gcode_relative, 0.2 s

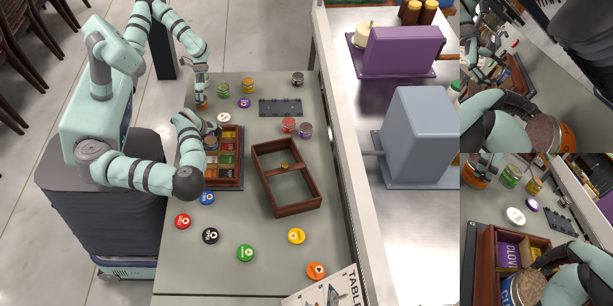R 417 28 859, -1 0 -100, 71 70 -1, 51, tips 13 6 105, 20 70 106, 5 70 105. L 358 269 844, 0 -1 -100, -9 100 -1, 48, tips 13 -8 104, 20 -69 105, 5 -70 106. Base. Camera 574 -879 1873, -6 64 -77, 100 4 -5

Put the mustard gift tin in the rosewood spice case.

T1 G91 G1 X2.1 Y-3.0 Z19.3 A0.0 B0.0 C-0.3 S72.4
T1 M100 (thumb) 0.0 -6.5 -0.5
T1 M100 (index) 0.0 8.5 0.0
T1 M100 (middle) 0.0 8.4 0.0
T2 G91 G1 X-0.2 Y0.1 Z-0.9 A0.0 B0.0 C0.0 S32.7
T2 M100 (thumb) 0.0 0.8 0.0
T2 M100 (index) -0.9 -1.1 0.0
T2 M100 (middle) 0.0 1.7 0.0
